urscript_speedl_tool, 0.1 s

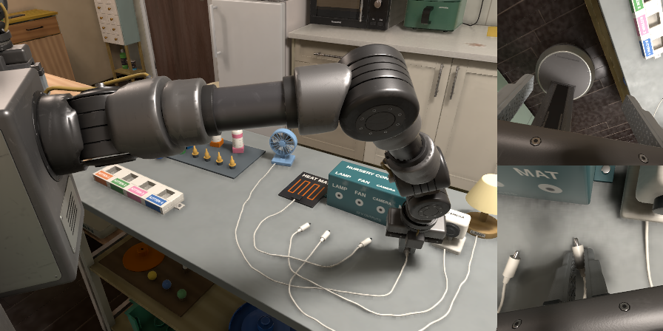R 332 643 670, 9 94 33, 96 0 -28, 12. L -502 299 769, 0 100 0, 96 0 27, 110. Base. Camera 665, -3 52 85, 100 5 0

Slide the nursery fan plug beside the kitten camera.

speedl(in_tool([-0.023, 0.022, 0.014, -0.09, 0.00, 0.30]), a=5) # right
rq_move(255) # right
speedl(in_tool([0.000, 0.000, 0.000, 0.00, 0.00, 0.00]), a=5) # left
rq_move(0) # left
set_base([0.000, 0.000, 0.00])
